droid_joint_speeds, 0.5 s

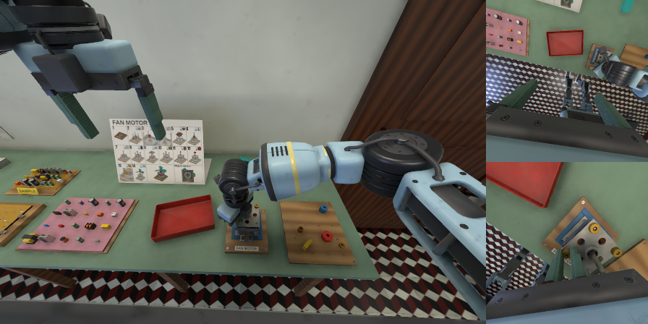R joints 106 6 -108 94 -91 73 -148, 410 30 109, 0 -1 -100, 83 -56 0, 14. L joints 130 44 -74 108 118 -115 72, 377 212 463, 0 0 -100, 0 -100 0, 110. Torso joints 479. Base. Head 2 42. Camera 145 3 607, 74 3 -67, 3 -100 0

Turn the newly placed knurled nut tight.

[-0.03, 0.01, 0.04, 0.00, -0.03, 0.03, 1.83, 0.92, 0.00, 0.00, 0.00, 0.00, 0.00, 0.00, 0.00, 0.00, 0.000, 0.000, 0.000, 0.000, 0.00, 0.00]
